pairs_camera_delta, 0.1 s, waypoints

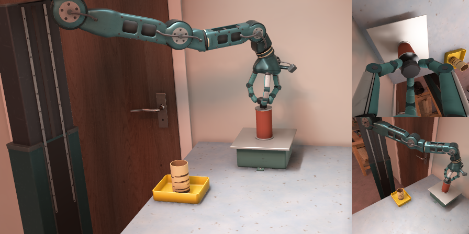R 302 -60 1758, -8 98 18, -88 1 -48, 40, tips 0 -29 153, 25 14 152, -24 14 152. Base. Camera 1570, -8 -96 -28

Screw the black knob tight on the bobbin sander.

position x=+1 y=-1 z=+1 rotation rx=-3.1 ry=-16.3 rz=-6.0 grip=+3 thumb thumb_x=+0 thumb_y=-2 thumb_z=+0 index index_x=+2 index_y=+1 index_z=+0 middle middle_x=-2 middle_y=+2 middle_z=+0 | base forward=+0 left=+0 turn_left=+0.0
